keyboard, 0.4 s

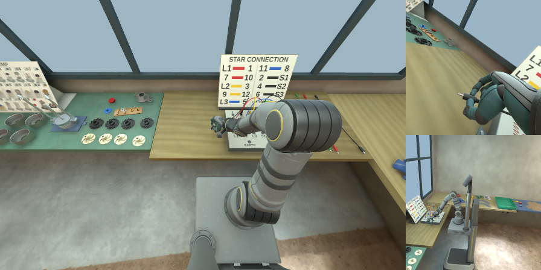R 56 598 434, -31 95 9, -33 -20 92, 2, tips 15 27 91, 17 46 93, 6 38 52. Base. Head 0 57. Camera 664, 0 84 54, 100 0 0

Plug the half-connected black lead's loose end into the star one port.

> d71 r31 s28 i12 q13 l9 x2 thumb 1 5 -2 index 1 -4 -3
